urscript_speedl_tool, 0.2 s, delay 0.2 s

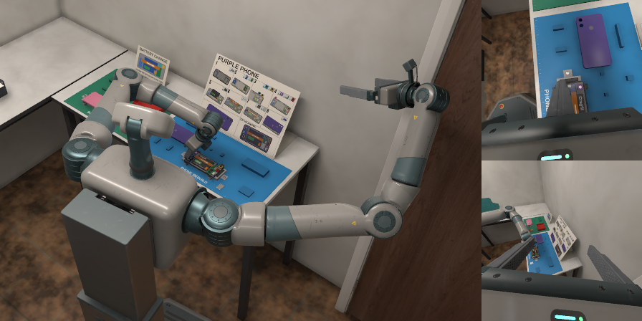R 411 944 1271, -49 44 75, 86 13 49, 128. L -135 1499 1514, -36 89 26, 58 0 81, 0. Base. Camera 1537, 4 71 70, 100 -5 0

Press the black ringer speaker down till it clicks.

speedl(in_tool([0.000, -0.002, -0.001, 0.00, 0.00, 0.00]), a=5) # right
rq_move(0) # right
speedl(in_tool([-0.012, -0.002, 0.024, 0.00, 0.00, 0.00]), a=5) # left
rq_move(255) # left
set_base([0.000, 0.000, 0.00])
